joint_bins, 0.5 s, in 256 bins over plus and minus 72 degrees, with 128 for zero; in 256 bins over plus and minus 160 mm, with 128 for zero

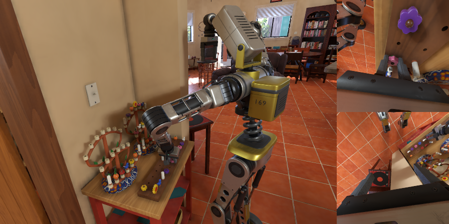R joints 151 27 -108 93 -36 101 -118, 327 -97 1329, 0 0 -100, 0 100 0, 110. L joints 67 77 -119 114 70 -24 -24, 301 279 798, 18 -38 -91, 90 43 0, 26. Torso joints 477. Base. Camera -334 864 1456, 68 -62 -38, -69 -72 -6

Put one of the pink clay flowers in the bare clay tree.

128 128 128 128 128 128 128 255 139 148 137 137 151 110 109 51 128 128 128 128
